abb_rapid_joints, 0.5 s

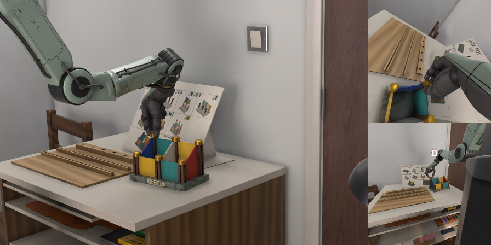R joints -36 24 77 34 -89 -70, 459 425 144, 1 -3 -100, -34 94 -3, 16, tips 18 37 149, 31 72 150, 8 72 149, -13 51 68. Torso joints 811. Base. Camera 451 -1491 581, 6 98 -21, 100 -6 -4
MoveAbsJ [-36.4,24.0,76.9,33.6,-89.4,-70.4], vmax, fine, tool0;
g_MoveTo 15.8;
Set_thumb [18.3,36.9,148.8];
Set_index [31.2,72.0,150.2];
Set_middle [7.8,71.6,149.4];
Set_ring [-13.5,51.3,67.7];
Set_torso [811.0];
Set_base [0.0,0.0,0.0];

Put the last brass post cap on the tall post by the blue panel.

MoveAbsJ [-36.5,24.0,76.3,33.5,-88.9,-70.6], vmax, fine, tool0;
g_MoveTo 16.9;
Set_thumb [18.3,35.8,148.8];
Set_index [31.1,73.1,150.3];
Set_middle [7.8,72.7,149.4];
Set_ring [-13.5,50.9,67.9];
Set_base [-0.2,0.0,0.0];
